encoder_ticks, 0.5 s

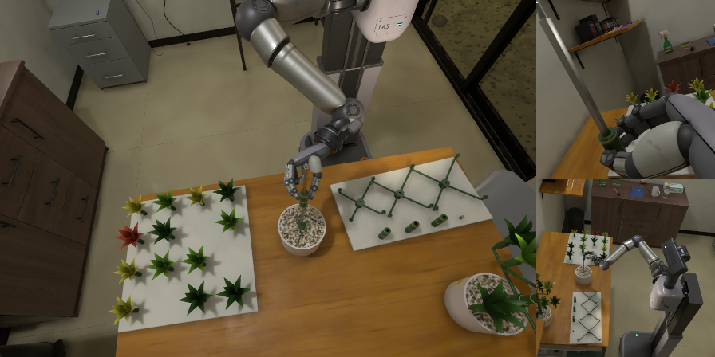R joints 114 58 51 106 23 86 9, 598 -349 292, 92 -18 -35, -19 -98 -1, 13, tips 13 25 105, 19 50 105, 5 50 105, -9 37 46. Torso joints 843. Base. Camera 827 -409 807, -48 -1 -88, 13 99 -9
3344,2710,2624,3259,2311,3029,2149,13,13,25,105,19,50,105,5,50,105,-9,37,46,843,0,0,2048

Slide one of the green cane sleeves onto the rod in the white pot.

3173,2634,2579,3166,2234,2996,2323,0,12,33,103,19,48,105,5,46,103,-9,37,46,842,0,0,2048
